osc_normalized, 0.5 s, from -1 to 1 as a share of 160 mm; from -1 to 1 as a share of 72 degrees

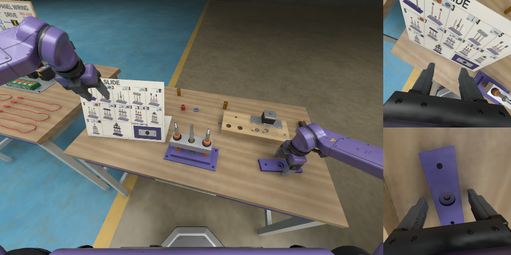R 424 -405 26, 0 0 -100, -100 5 0, 82. L 546 331 314, 34 6 -94, 18 -98 0, 51. Base. Head 0 50. Camera 127 0 636, 64 0 -77, 0 -100 0

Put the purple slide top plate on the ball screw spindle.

[0.000, -0.002, -0.032, 0.000, 0.000, 0.000, 0.10, 0.000, 0.000, 0.000, 0.000, 0.000, 0.000, -0.08, 0.000, 0.000, 0.000, 0.000, 0.000]
